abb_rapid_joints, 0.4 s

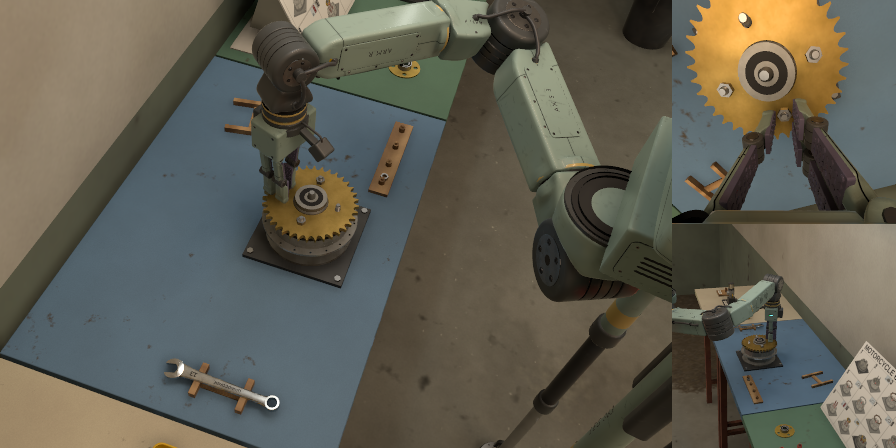R joints 56 103 -79 110 -73 96 -111, 676 11 107, 0 0 -100, 21 98 0, 18. Torso joints 618. Base. Camera 337 621 903, 23 -57 -79, -89 -46 8
MoveAbsJ [55.6,103.4,-78.6,109.9,-73.4,95.9,-111.1], vmax, fine, tool0;
g_MoveTo 17.8;
Set_torso [617.6];
Set_base [0.0,0.0,0.0];

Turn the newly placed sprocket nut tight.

MoveAbsJ [54.8,102.0,-77.9,109.8,-74.6,97.4,-127.0], vmax, fine, tool0;
g_MoveTo 8.8;
